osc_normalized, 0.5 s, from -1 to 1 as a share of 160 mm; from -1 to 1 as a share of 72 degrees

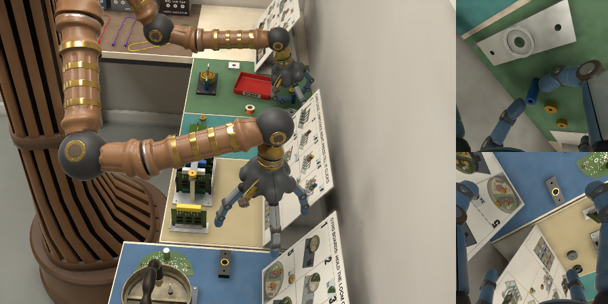R 445 -680 1013, 0 0 -100, 0 100 0, 195, tips 0 -110 179, 109 0 179, 0 109 179, -109 0 179. L 778 20 826, 35 3 -94, -93 -10 -35, 34, tips 0 27 163, 146 0 157, 0 -27 163, -146 0 158. Base. Camera 143 -1465 1973, 19 72 -67, 98 -21 5

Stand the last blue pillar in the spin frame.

[0.000, 0.000, 0.000, 0.000, 0.000, 0.000, -1.00, 0.000, 0.000, 0.000, 0.000, 0.000, 0.000, 0.000, 0.000, 0.000, 0.000, 0.000, 0.000, 0.000, 0.000, 0.000, 0.000, 0.000, 0.000, 0.84, 0.000, -0.046, 0.000, 0.000, 0.000, 0.000, 0.000, 0.043, 0.001, 0.000, 0.000, 0.000, 0.000, 0.000, 0.000]
